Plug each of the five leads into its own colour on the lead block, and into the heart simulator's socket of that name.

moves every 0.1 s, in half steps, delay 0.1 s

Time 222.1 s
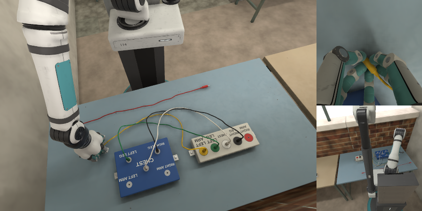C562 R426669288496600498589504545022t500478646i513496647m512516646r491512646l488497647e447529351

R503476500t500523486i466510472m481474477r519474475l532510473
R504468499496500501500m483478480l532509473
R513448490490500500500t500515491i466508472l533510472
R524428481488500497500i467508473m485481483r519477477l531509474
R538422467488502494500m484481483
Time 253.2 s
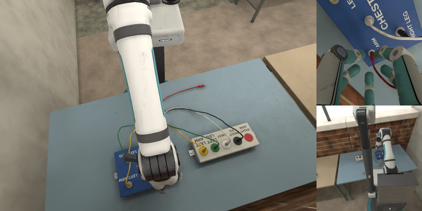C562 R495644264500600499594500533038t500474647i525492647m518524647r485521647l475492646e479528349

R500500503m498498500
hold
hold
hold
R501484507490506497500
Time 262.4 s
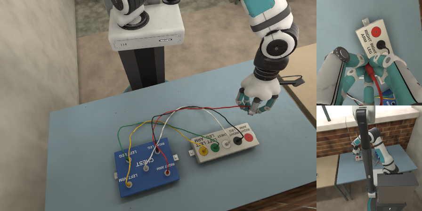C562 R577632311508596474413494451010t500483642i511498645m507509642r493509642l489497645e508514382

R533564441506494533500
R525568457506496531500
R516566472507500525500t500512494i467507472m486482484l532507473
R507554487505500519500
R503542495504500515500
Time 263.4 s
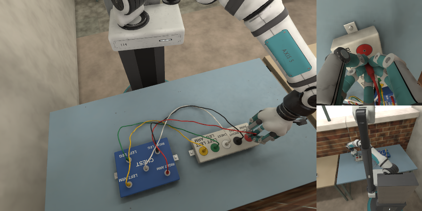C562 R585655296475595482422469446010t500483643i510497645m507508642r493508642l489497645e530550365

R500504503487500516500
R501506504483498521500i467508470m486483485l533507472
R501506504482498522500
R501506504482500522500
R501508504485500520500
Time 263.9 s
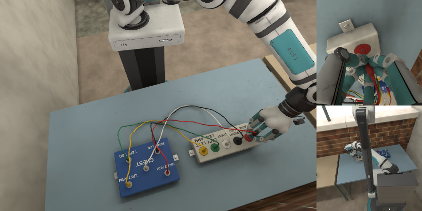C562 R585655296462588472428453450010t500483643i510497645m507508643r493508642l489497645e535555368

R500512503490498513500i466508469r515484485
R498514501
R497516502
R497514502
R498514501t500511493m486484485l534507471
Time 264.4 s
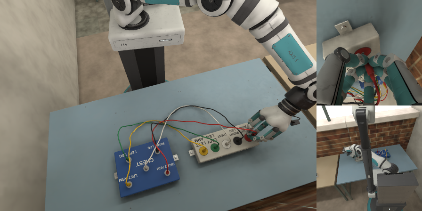C562 R585658296454582465433442453010t500483643i510497645m507509643r493509643l489497645e538561369

R498514501
hold
hold
Rt500510494i466507468r514484485l534506470
hold
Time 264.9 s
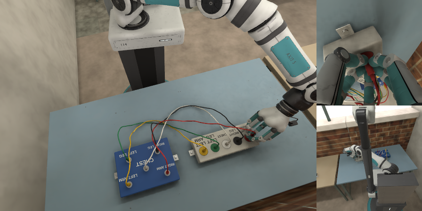C562 R585660296454581465433442453010t500484642i510498645m507509643r493509643l489497645e538563369

Rt500508496i472506478m490487490r511487490l527505479
Rt500503499i489502494m496495497r504495497l510502494
Rt500499500i500500501m501500500r501500500l500500501
Ri501500500r500500499l500499500
Rm500500499r500500499l500500499
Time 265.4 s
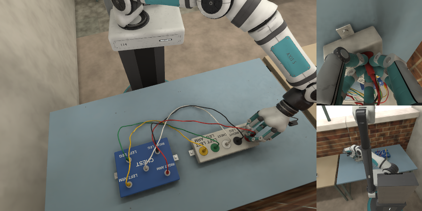C562 R585660296454581465433442453013t500482643i512498646m508511644r492510644l487497646e539563369

R497504500t500499500i500499499m500500499r500500499l500499499
Rt500498500i501499499m500501499r499501499l499499499
Rt500497500
R497500500502502496500
R496492501514502482500
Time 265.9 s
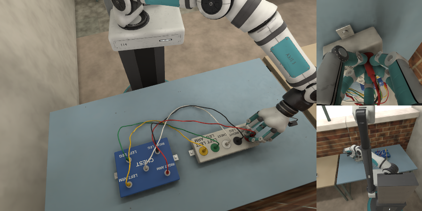C562 R585660296454582465433442453016t500481642i513497645m508512643r491512643l486497645e539563369

R494484499527500466500
R496478498532498457500t500501500
R496478498532500454500t500494504i505497502m504505504r497505504l495498502
R496478498534500456500t500497504r498504504
R495480497531500458500t500499503i503498501m502502503r499502503l498499501
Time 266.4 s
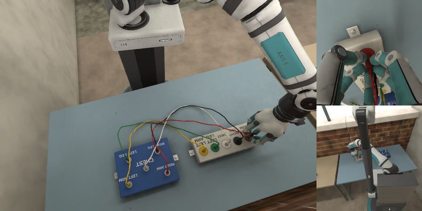C562 R585656297484598488420480444022t500477645i516495646m510514645r489514645l484495646e529549364

R496488498519500472500t500503501i497501501m498498501r502498501l503501501
Rt500505500m497496500r503497500l505501500
R500500503503500498500t500505500i496502500m497496500r503496500l505501500
R498500501t500505500i494502500m497496500r503496500l506501500
Rt500505500m497496500r503496500l505502500
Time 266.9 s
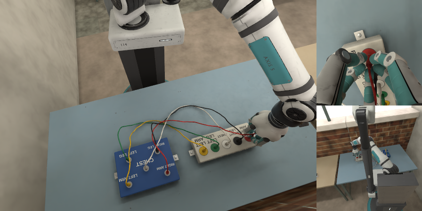C562 R585654297500600500418500442016t500482647i514496647m509512647r491512647l486496647e522544361

Rt500505500i494502500m497495500r503496500l506502500
Rt500505500i493502501m497495500r503495500l506502500
Rt500505500i492503501m499499499r501499499l504502500
Rt500506500i497501499r500500499l501501499
R497506502t500507499i499501497l501500498
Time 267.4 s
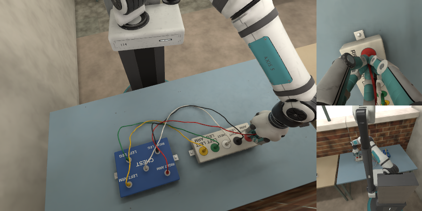C562 R585654296501600500418500443008t500487648i508497651m507510648r493510648l490497649e522544361

R497510502t500508499i500500496
R497514502t500508498
R497520502t500509499
R497526502t500510494i488502494m494492495r506492495l511502494
R497530502i486503496m494491495r506491495l512502494
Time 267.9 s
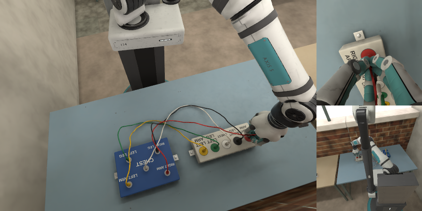C562 R585655296501600500418500442006t500492650i510498647m507511647r492511647l489498647e522544361

R495536504t500509494i486503497m494490495r506490495
R495536504
hold
Rt500511494i486503493
R494528502501500502500
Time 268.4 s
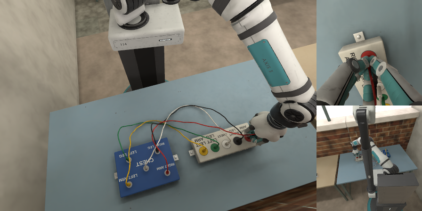C562 R586656297501600500418500443004t500491649i509498651m505509647r492508647l490497648e523545360

R494526502
R496514501
R498500501r507493495
R500498500t500504496i492501495m499497497r504498497l505502496
R500496500t500489500i506497498m505505499r498506499l494498499
R498490501t500488497i514494496m509510499r494511499l486495499
R498480501t500484499i515494497m509510500r493512500l486495500
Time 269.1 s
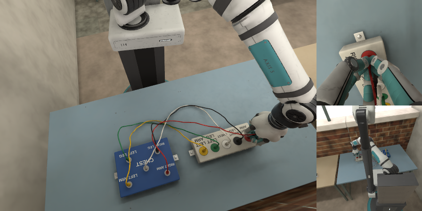C562 R586656297500600500418500443006t500491648i510498651m506510647r491509647l490497647e523545360

R502468503t500490499i511496498r493511500
R508460504m503504501r497505501
R516462508r499501501
R522470508
R515484506r501499500
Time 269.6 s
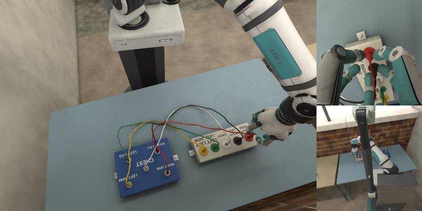C562 R588647297500600500418500442036t500474646i524492646m515520646r484522647l476492647e522542362

hold
hold
hold
hold
R497480502
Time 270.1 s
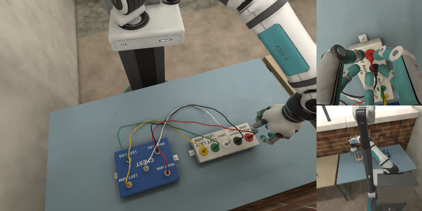C562 R590645298500600500418500443035t500474646i524492646m515520647r485521647l475492647e523542363

R497456502t500498500i502499500m501502500r499501500l498500500
R492432509496500495500t500494500i506498500m503505500r497504500l495499500
R482422516491500492500t500491500i509497500m505507500r495507500l492497500
R471424528486500486500t500491500i509497500m506508500r494508500l491497500
R461436538481500479500
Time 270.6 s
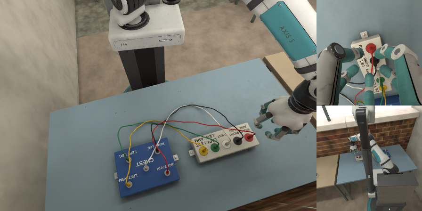C562 R589632299503600497418501442045t500469646i529491646m517524647r482524647l471491647e519532367

R457446542478500479500r498503500
R458456541480500480500
R466468534484500482500
R473478524487500487500
R483488514492500493500
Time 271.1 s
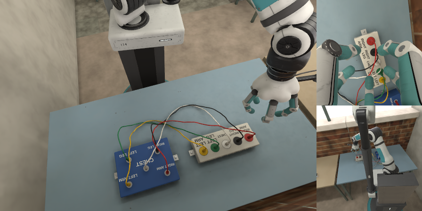C562 R579618308521595479419506442058t500463646i535489646m522530647r478530647l465489647e502510383

R492496506
hold
hold
hold
hold
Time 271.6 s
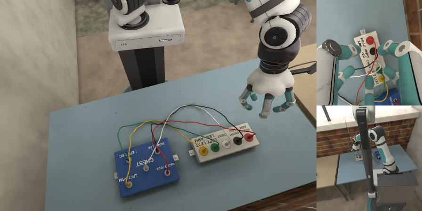C562 R578617310524594476419506442058t500463646i535489646m522530647r478530647l465489647e499507386

hold
hold
hold
hold
hold
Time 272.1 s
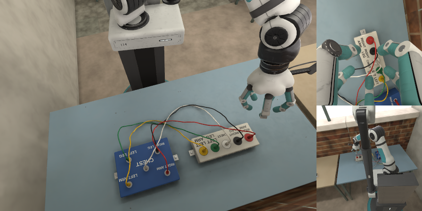C562 R578617310524594476419506442058t500463646i535489646m522530647r478530647l465489647e499507386

hold
hold
hold
hold
hold
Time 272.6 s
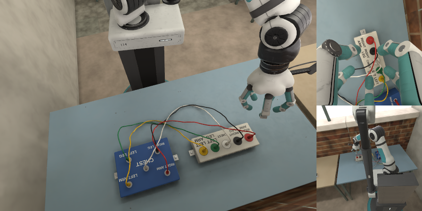C562 R578617310524594476419506442058t500463646i535489646m522530647r478530647l465489647e499507386

done
